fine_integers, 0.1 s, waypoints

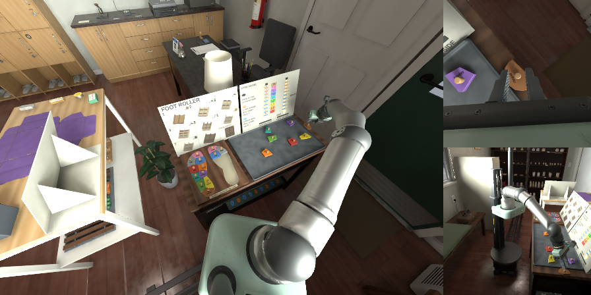R 798 -292 58, 48 0 -88, 0 -100 0, 25. Base. Head 10 54. Camera 5 162 733, 58 10 -81, 17 -99 0
79788,-29238,5799,30404,-18,7781,2518,0,0,0,1693,9432

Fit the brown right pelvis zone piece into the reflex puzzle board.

79788,-29238,3799,30402,-21,7782,2518,-14,16,-5,1594,9431
